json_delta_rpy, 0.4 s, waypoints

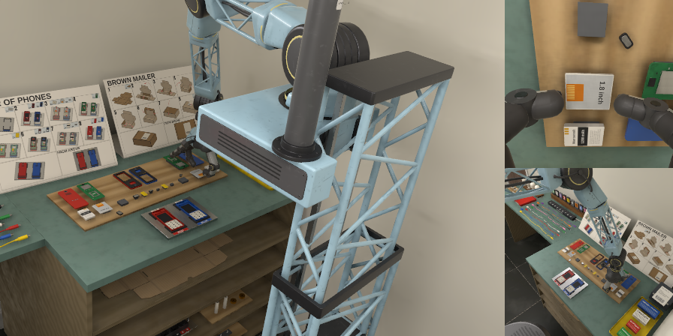R 699 -279 34, 5 0 -100, 100 1 5, 47, tips 0 -36 158, 30 121 160, 0 35 160, -30 124 158. Camera -554 894 1022, 57 -67 -49, -70 -70 13

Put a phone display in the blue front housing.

{"arm": {"position": {"x": 0.6, "y": -0.5, "z": -13.0}, "rotation": {"roll": 0.0, "pitch": -0.1, "yaw": 0.0}, "thumb": {"thumb_x": 0.0, "thumb_y": -0.3, "thumb_z": 0.1}, "index": {"index_x": 0.0, "index_y": 4.3, "index_z": -4.3}, "middle": {"middle_x": 0.0, "middle_y": -0.4, "middle_z": -0.1}, "ring": {"ring_x": 0.0, "ring_y": 0.1, "ring_z": 0.1}}}
